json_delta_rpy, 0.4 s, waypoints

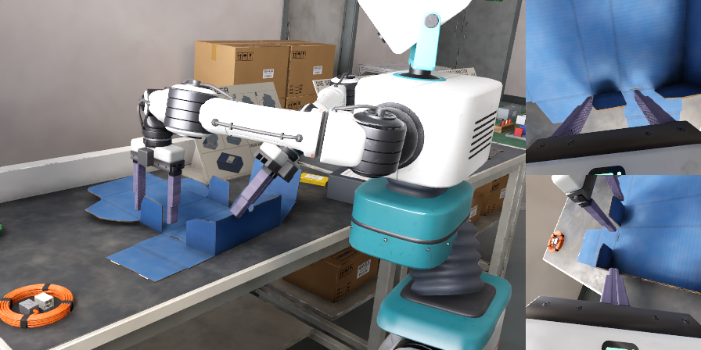R 390 126 892, 37 49 -79, 7 -86 -50, 0. L 584 183 853, 2 0 -100, -100 5 -2, 98. Base. Camera -281 1076 1350, 52 -80 -30, -83 -56 7

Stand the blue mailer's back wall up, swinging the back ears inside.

{"right": {"position": {"x": -0.1, "y": 0.8, "z": -15.4}, "rotation": {"roll": -1.1, "pitch": 1.5, "yaw": 0.0}}, "left": {"position": {"x": -23.7, "y": 2.5, "z": 24.8}, "rotation": {"roll": -0.3, "pitch": 1.1, "yaw": 0.6}, "grip": 0.76}, "base": {"forward": -0.1, "left": 0.1, "turn_left": 0.0}}
